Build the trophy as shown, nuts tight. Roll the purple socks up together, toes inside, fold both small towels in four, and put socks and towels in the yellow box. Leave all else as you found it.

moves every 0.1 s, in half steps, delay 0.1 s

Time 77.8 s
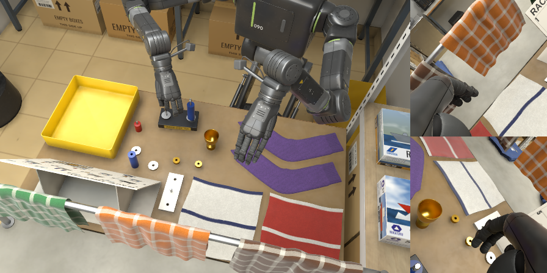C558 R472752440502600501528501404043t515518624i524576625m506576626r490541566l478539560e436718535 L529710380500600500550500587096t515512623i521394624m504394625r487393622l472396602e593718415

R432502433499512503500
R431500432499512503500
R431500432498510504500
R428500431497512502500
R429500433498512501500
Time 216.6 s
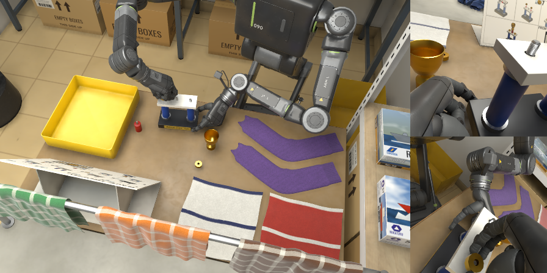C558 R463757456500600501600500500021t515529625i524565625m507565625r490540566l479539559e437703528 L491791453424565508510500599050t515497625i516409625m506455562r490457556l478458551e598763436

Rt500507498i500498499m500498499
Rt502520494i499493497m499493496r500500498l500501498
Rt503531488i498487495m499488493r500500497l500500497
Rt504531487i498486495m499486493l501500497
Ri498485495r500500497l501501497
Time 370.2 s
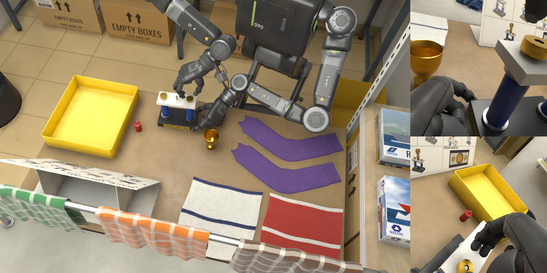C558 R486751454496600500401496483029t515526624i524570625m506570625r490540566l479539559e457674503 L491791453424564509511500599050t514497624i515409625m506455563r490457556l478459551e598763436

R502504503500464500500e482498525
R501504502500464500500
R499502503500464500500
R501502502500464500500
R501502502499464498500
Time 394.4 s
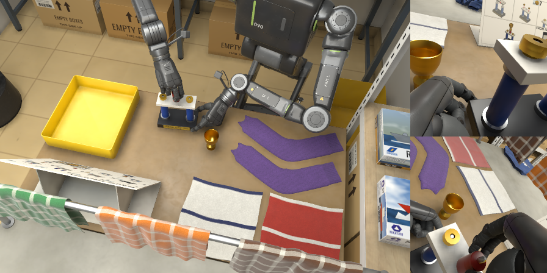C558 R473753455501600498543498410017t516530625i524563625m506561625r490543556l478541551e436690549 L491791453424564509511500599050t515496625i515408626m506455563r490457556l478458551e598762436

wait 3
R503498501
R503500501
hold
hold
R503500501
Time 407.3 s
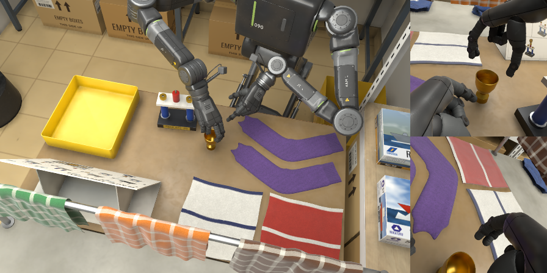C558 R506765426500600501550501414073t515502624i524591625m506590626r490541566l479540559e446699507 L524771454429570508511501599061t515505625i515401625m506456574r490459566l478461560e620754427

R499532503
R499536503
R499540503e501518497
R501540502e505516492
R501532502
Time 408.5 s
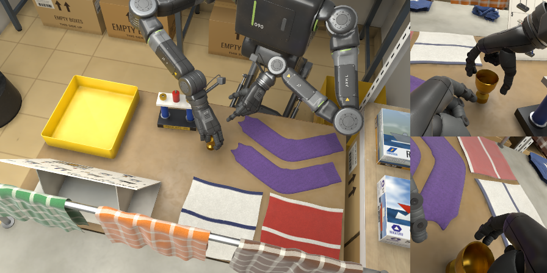C558 R506778427500600501550501414073t515502624i524591625m506590626r490541566l479540559e447706506 L524771454429570508511501599061t515505625i515401625m506456574r490459566l478461560e620754427

hold
R499496503
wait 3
Rt500502500i500497500m500497500
Rt500505500i500495500m500495500
Ri500495500
Rt500504500i500495500m500495500
Rt500504500i500495500m500495500
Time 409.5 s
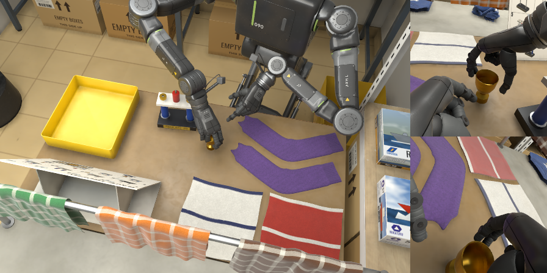C558 R505777427500600501550501414065t515506624i524586625m506586626r490541566l479540559e447706506 L524771454429570508511501599061t515505625i515401625m506456574r490459566l478461560e620753427

Rt500504500i500495500m500495500
Rt500504500i500495500m500495500
Rt500504500i500495500m500495500
Rt500504500i500495500m500494500
Rt500504500i500495500m500494500
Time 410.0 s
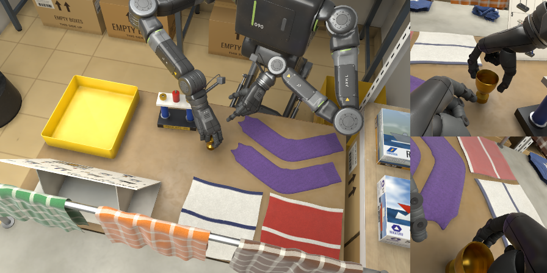C558 R505777427500600501550501414052t515512624i524579625m506579626r490541566l479540559e447706506 L524771454429570508511501599061t515505625i515401625m506456574r490459566l478461560e620753427

Rt500504500i500495500m500494500
Rt500501500i500499500m500499499
Rt501514498i499495499m500494498r500500499l500500499
Rt502527495i499489498m500489496r500500497l500500497
Rt502534492i499485497m499485495l501500497
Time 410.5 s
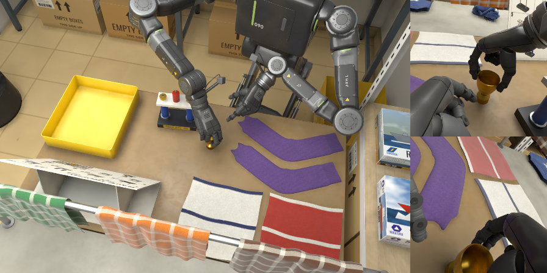C558 R505777427500600501550501414046t515514625i524575625m506574625r490541565l479540559e447706506 L524771454429570508511501599061t515505625i515401625m506456574r490459566l478461560e620754427

Rt502532492i499484497m499484495r500500497
Rt502534491i498482496m499482494r500500497l501501498
Rl500500498
Rr500500497l500500498
Rl500500498
R501490502r500501497l500501498
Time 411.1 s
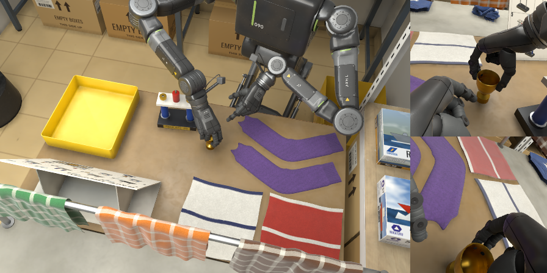C558 R505777427500600501550501414043t515516625i524574625m505573625r490540560l479540554e447706506 L524771454429570508511501599061t515505625i515401625m506456574r490459566l478461560e620753427

R501478502
R501460502
R499442503m500483495r499501499l500501499
R498424501
R499414503e497456511
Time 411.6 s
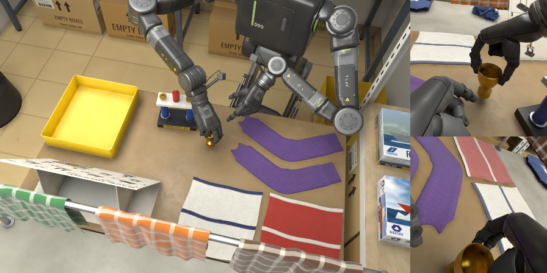C558 R505771427500600501550500413043t515516625i524574625m505573625r490542557l478541552e446702507 L523771454429570508511500599061t515505625i515401625m506456574r490459566l478461560e620754427

R499404503r500501499l500500499e498450513
R499404505e498454513
R493406509e499458517
R488414514e494464525
R477422523e490468534
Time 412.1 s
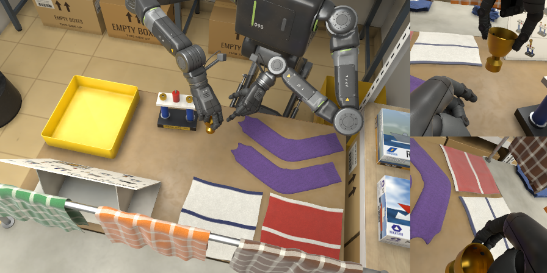C558 R504749427500600501550501413043t515516625i524574625m506573626r490543556l478542551e446692510 L524771454429570508511501599061t515505625i515401625m506456574r490459566l478461560e620754427

R465432535
R455438546
R447444552
R443450557
R442458558
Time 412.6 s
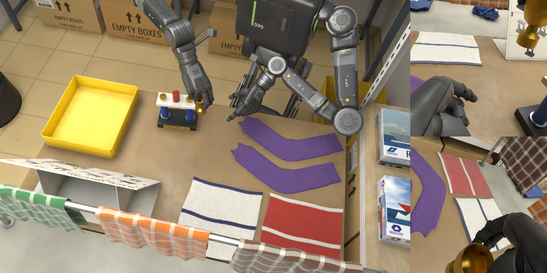C558 R495732436500600500550500413043t515516625i524574625m506573626r490543556l478542551e441686523 L524771454429570508511500599061t515505625i515401625m506456574r490459566l478461560e620754427

R442470555e480506572
R441484556e484510570
R445496552e486514567
R451504543e489520556
R465510530e492518542
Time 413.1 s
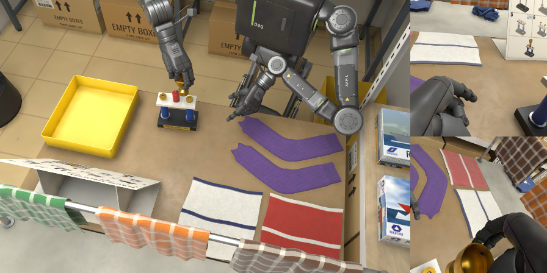C558 R480726450500600500550500413043t515516625i524574625m506573626r490543556l478542551e437689541 L523771454429570508511501599061t515505625i515401625m506456574r490459566l478461560e620753427

R477508521e496512528
R488504512e499502517
R496500505
hold
hold
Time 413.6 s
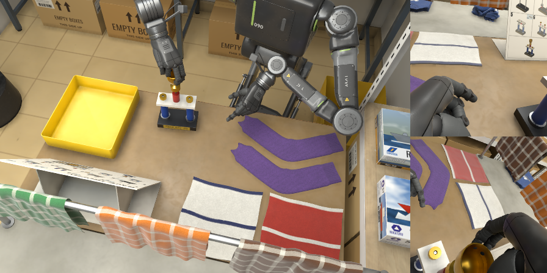C558 R474728455500600500550500414043t515516625i524574625m506573626r490543556l478542551e436691547 L523771454429570508511501599061t515505625i515401625m506456574r490459566l478461560e620754427

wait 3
R503498498
hold
hold
R503498501
hold
hold
R503502501498498501500
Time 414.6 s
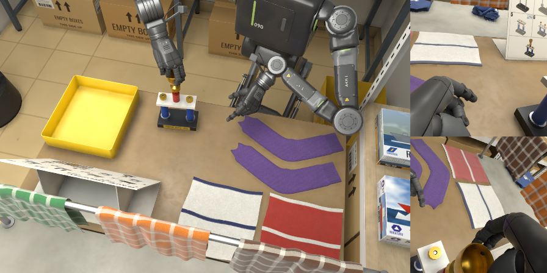C558 R474728455500600501550501413043t515516625i524574625m506573626r490543556l478542551e436691547 L523771454429570508511501599061t515505625i515401625m506456574r490459566l478461560e620754427

R503506501
R503508501498500501500
R503506501
R503504501
R503504501
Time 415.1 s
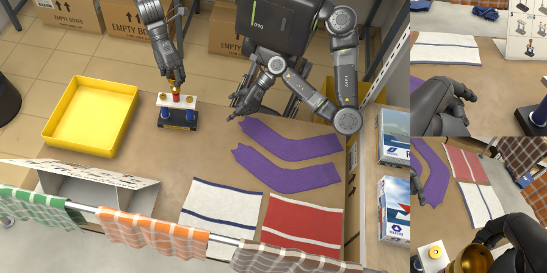C558 R474730455499600499550500414043t515516625i524574625m506573626r490543556l478542551e436692547 L523771454429570508511501599061t515505625i515401625m506456574r490459566l478461560e620754427

R502504499
R502506499
R503504501
R503504501
R503504501
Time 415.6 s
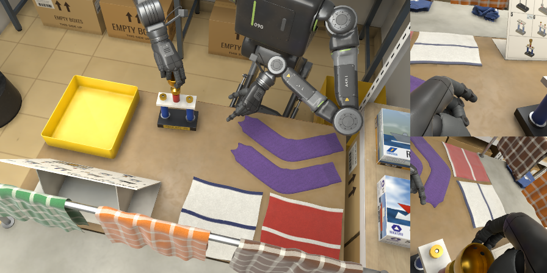C558 R474732455499600500550500414043t515516625i524574625m506573626r490543556l478542551e435692547 L523771454429570508511501599061t515505625i515401625m506456574r490459566l478461560e620754427

R503504501
R503504501
hold
R502502499
hold
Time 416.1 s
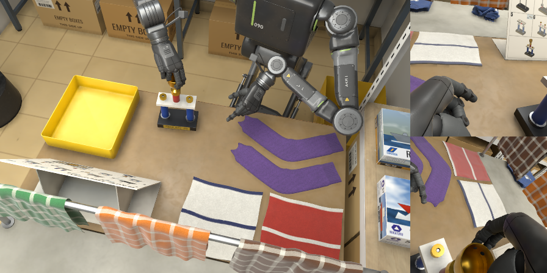C558 R474733455499600500550500414043t515516625i524574625m506573626r490543556l478542551e435693547 L523771454429570508511501599061t515505625i515401625m506456574r490459566l478461560e620754427

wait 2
R503498501
R503500501
R503502501
R501504502
R501506502
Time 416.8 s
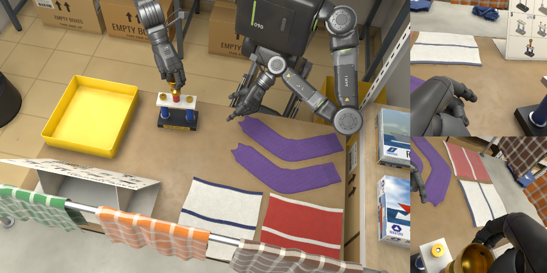C558 R474734455499600499550500414043t515516625i524574625m506573626r490543556l478542551e435693547 L523771454429570508511501599061t515505625i515401625m506456574r490459566l478461560e620754427

R503508501
R503510501
hold
R500512500
hold
hold
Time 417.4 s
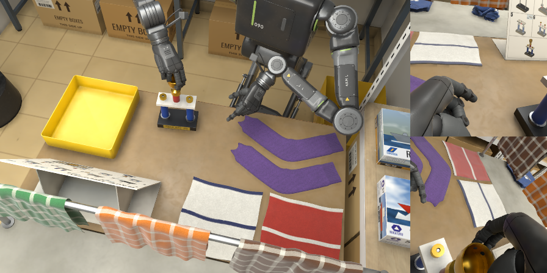C558 R474734455499600499550500414043t515516624i524574625m506574626r490543556l478542551e435693548 L524771454429570507511501599061t515505625i515401625m506456574r490459566l478461560e620754427

R501510502
hold
R501508502
R501504502
R501502502
R500498500
R500496500
R503494501
R503494501
hold
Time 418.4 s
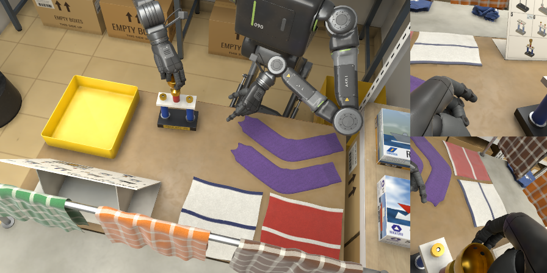C558 R474734455499600500550500414043t515516624i524574625m506574626r490543556l478542551e435693547 L523771454429570508511501599061t515505625i515401625m506456574r490459566l478461560e620754427

hold
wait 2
R503500501
R503502501
hold
R502500499
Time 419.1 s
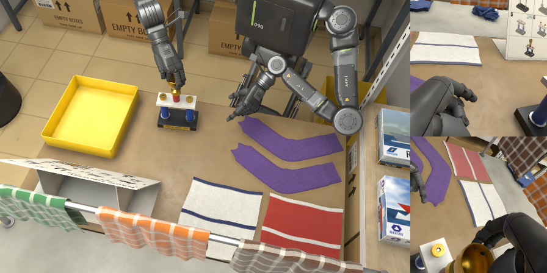C558 R474734455499600500550500414043t515516624i524574625m506574626r490543556l478542551e435693548 L523771454429570508511501599061t515505625i515401625m506456574r490459566l478461560e620754427

hold
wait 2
Rt501518497i499491498m501491498
Rt500499500i500499500m500499500
Ri500501500m500501500
Rt500499500i500502500m499502500
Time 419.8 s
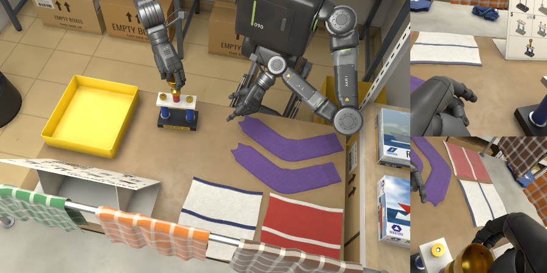C558 R474734455499600500550500414046t514513625i524575625m506574626r490543556l478542551e435693547 L523771454429570508511501599061t515505625i515401625m506456574r490459566l478461560e620754427

Rt500499500i500503500m500502500
Rt500498500i500503500m500503500
Rt500494500i500507500m500508500r500500503l500499503
Rt500493500i500509500m500510500r500499504
Rt501496500m500508499r500498507l501498506
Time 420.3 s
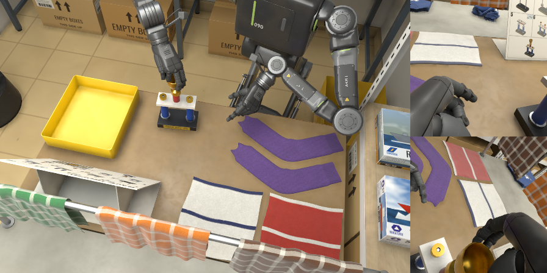C558 R474734455499600500551500414057t514509625i524582626m506581626r490542558l478541552e435693547 L523771454429570508511501599061t515505625i515401625m506456574r490459566l478461560e620754427

hold
Rr500501503l500500503
Rm501500500r500500502l500500502
Rr500500502
hold
Rr500499501l501500501
Rr500499501
hold
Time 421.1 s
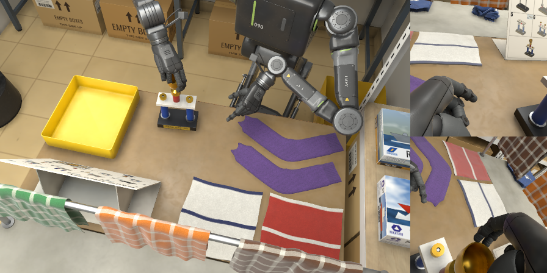C558 R474734455499600500550500414065t515507625i524587625m507587625r490540566l479539559e435693547 L523771454429570508511501599061t515505625i515401625m506456574r490459566l478461560e620754427

hold
R503488501
R503478501
R503468501
R503464501
R503460501
R502462499
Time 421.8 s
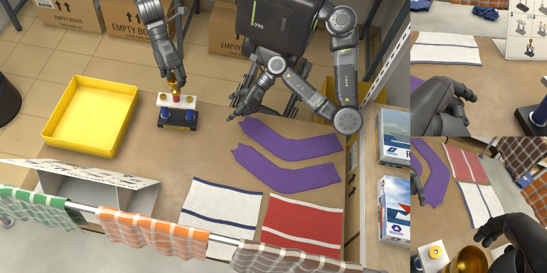C558 R474729455499600500551500414065t515507625i524587625m507587625r490540566l479539559e436692547 L523771454429570508511501599061t515505625i515401625m506456574r490459566l478461560e620754427

R502470499
R502478499
R503488501
hold
hold
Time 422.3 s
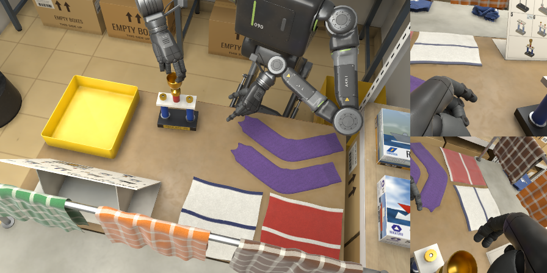C558 R474722455499600500550500414065t515507625i524587625m507587625r490540566l479539559e436690546 L523771454429570508511501599061t515505625i515401625m506456574r490459566l478461560e620754427

hold
B497498500
B489491500
B477482500
L499496510499500498500 B466473500
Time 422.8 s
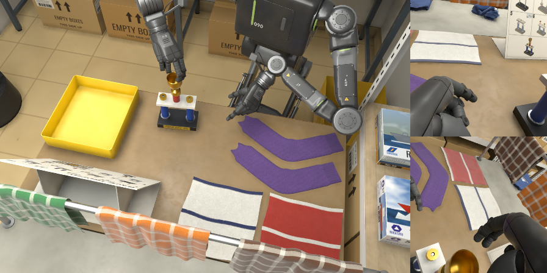C558 R474723457499600500551501414065t515507625i524587625m507587625r490540566l479539559e436690548 L523771456429570508511500599061t515505625i515401625m506456574r490459566l478461560e620754430

B458467500
B454463500
B453463500
L501500495 B458467500
B466473500
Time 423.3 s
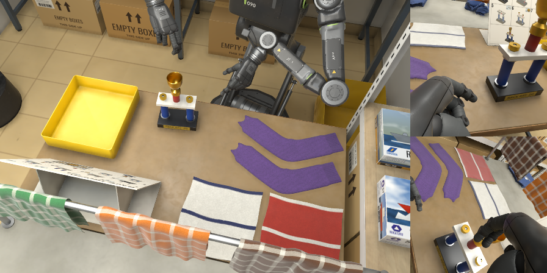C558 R469722488499600499550500414065t515507625i524587625m507587625r490540566l479539559e431690576 L518771487430571507511501599061t515505625i515401625m506456574r490459566l478461560e615754457

B476480500
B488490500
B497499506
B501504519
B500507536
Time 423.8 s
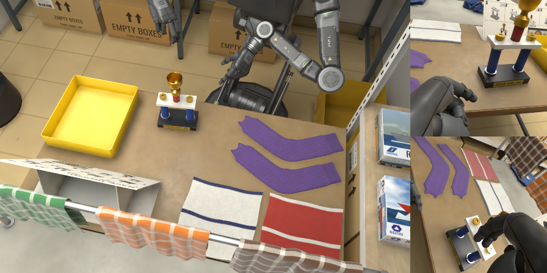C558 R469722497499600499552500414065t515507625i524587625m507587625r490540566l479539559e429690588 L518771497430571506510501600061t515505625i515401625m506456574r490459566l478461560e614753471

B499509551
B499510562
B499511568
B499512570
B500511564
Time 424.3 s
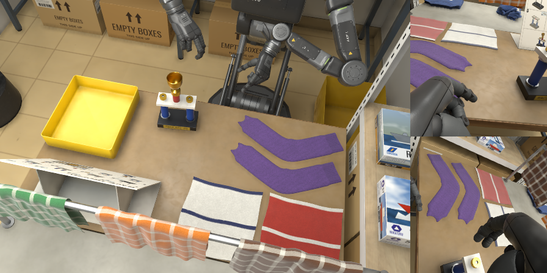C558 R491722477499600499568500427065t515507625i524587625m507587625r490540566l479539559e432690561 L539771487430571492489500599061t515505625i515401625m506456574r490459566l478461560e636754481

B500509556
B500507543
B500505526
hold
hold
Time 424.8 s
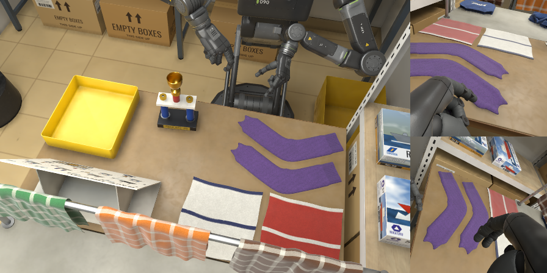C558 R510722465499600500579500439065t515507625i524587625m507587625r490540566l479539559e440690536 L556771483432570481473500596061t515505625i515401625m506456574r490459566l478461560e655754494

hold
hold
hold
hold
hold
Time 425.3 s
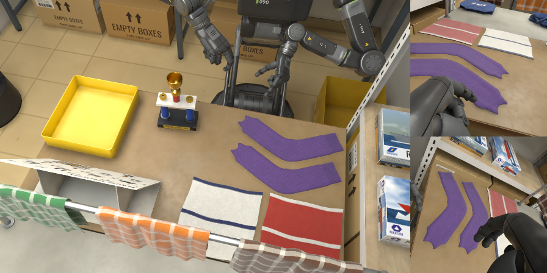C558 R510722466500600499579500439065t515507625i524587625m507587625r490540566l479539559e440690536 L556771483432571481473500596061t515505625i515401625m506456574r490459566l478461560e655754494

Lt500501500i502498500m499500507
Lt500503499i505496499m499493526
Lt500505499i507494499m499468545
Lt500506499i506495499m501445541
Lm502452523
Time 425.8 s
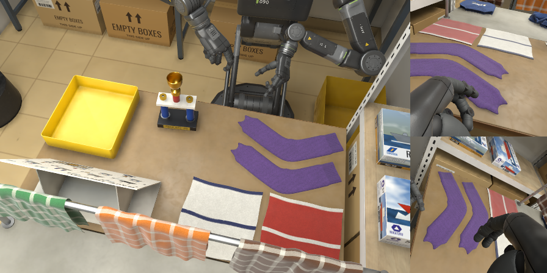C558 R510722466500600499579500439065t515507625i524587625m507587625r490540566l479539559e440690536 L556771483432571481473500596077t515509624i522395624m506439613r490459566l478461560e655754494

Lm500471504
Li501500500m500486500
hold
hold
hold
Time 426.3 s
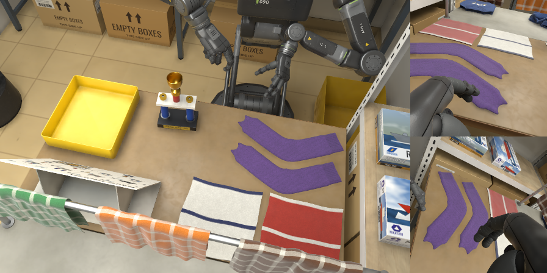C558 R510722466500600499579500439065t515507625i524587625m507587625r490540566l479539559e440690536 L556771483432571481473500596096t515512623i524394624m506394626r490459566l478461560e655754494

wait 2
L501498496498500498500
L499494482495500497500e496502499
L498488464491498491500e492504499
L499482443486498486500e486506500
L500476425483496480500e482508499
L505470406482494475500e477510498
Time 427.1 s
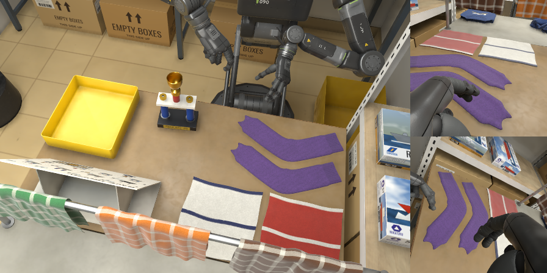C558 R510722466500600499579500439065t515507625i524587625m507587625r490540566l479539559e440690536 L555769474437574475473509596096t515512623i524394624m506394626r490459566l478461560e654754494

L515464392481490471500e473512496
L526460382485490468500e471512498
L539460376490488465500e469514499
L555462376496488464500e467512499
L572470381502488463500e468514501
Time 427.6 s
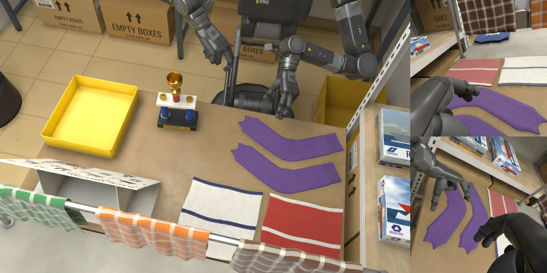C558 R510722466500600499579500439065t515507625i524587625m507587625r490540566l479539559e440690536 L562761445461584462471528592096t515512623i524394624m506394626r490459566l478461560e647757493

L584478391510488464500e468514501
L592488404517492467500e468514503
L596502418522494470500e468514503
L597514434526498474500e472514504
L591524449529502479500e472512504
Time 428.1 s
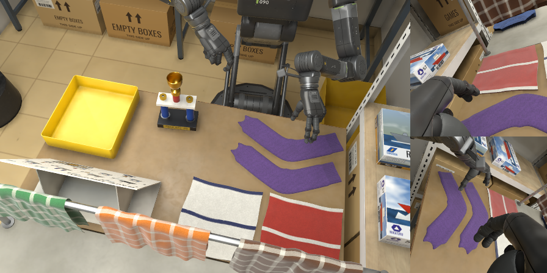C558 R510722465499600499579500439065t515507625i524587625m507587625r490540566l479539559e440690536 L584758421489596473473523593096t515512623i524394624m506394626r490459566l478461560e640760493

L581528463528506485500e477510506
L571532476526508488500e481510505
L559530487523508492500e485508504
L543526493517506495500e486506504
L528518498512504498500e490504504
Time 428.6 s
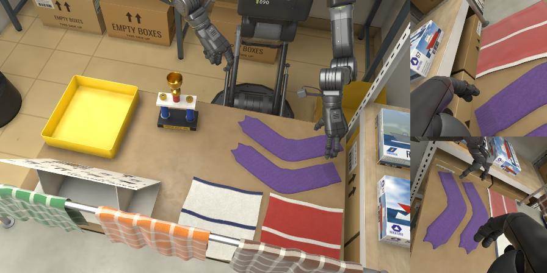C558 R510722465499600499579500439065t515507625i524587625m507587625r490540566l479539559e440690536 L602766414499600496480503598096t515512623i524394624m506394626r490459566l478461560e634762494

L516510499e496502501
Le498502500
hold
hold
hold
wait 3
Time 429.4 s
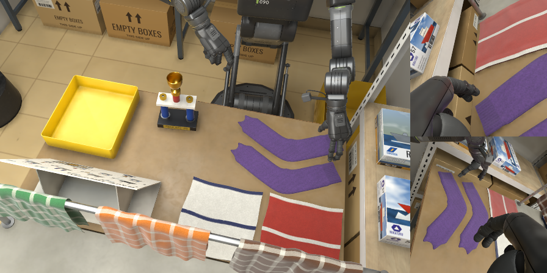C558 R510722465499600499579500439065t515507625i524587625m507587625r490540566l479539559e440690536 L604768414500600500481500598096t515512623i524394624m506394626r490459566l478461560e633763495

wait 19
R509506492i500499500m500499500 L506502497t500495501i500503501
R516514483500502500500t500504500i500495500m500495500 L509508491t500489501i500510501m500506499
R526526470500504500500 L512512486t500484501i500515501m500511500
R532534460500504500500t500504500i500495500m500495500 L510512486t500487500i500512500m500512500
R539542451500504500500t500504500i500495500m500495500 L510510488t500488500i500511500m500512500
R540546447500506500500t500504500 L510510488t500487500i500512500m500512500
